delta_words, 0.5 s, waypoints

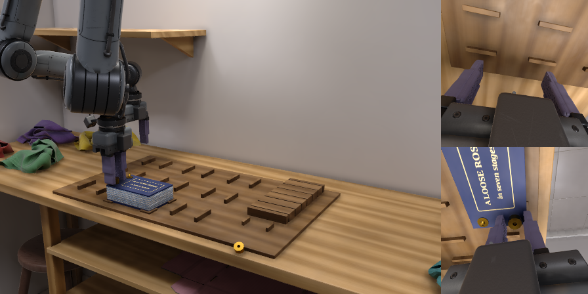R -265 383 1098, 0 100 0, -46 0 -89, 29. L -267 362 1352, 0 100 0, -54 0 -84, 94. Base. Camera 452, 0 27 96, 100 0 0

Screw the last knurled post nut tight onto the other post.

R right 36 up 22 near 34 tipaway 1 ccw 10 tipright 4 open 3 B500500500
